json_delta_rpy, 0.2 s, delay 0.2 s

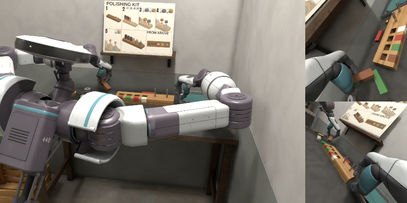R 882 -249 908, 24 29 -93, 60 71 38, 25, tips 21 35 153, 30 80 155, 5 81 154. L 869 266 911, 11 26 -96, -96 27 -4, 25, tips 21 -36 153, 29 -80 154, 6 -81 154. Base. Camera -619 -655 1582, 84 33 -43, 37 -93 3

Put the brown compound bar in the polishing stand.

{"left": {"position": {"x": -1.8, "y": -9.6, "z": 3.3}, "rotation": {"roll": 4.0, "pitch": -0.6, "yaw": -4.0}, "grip": 0.08}}
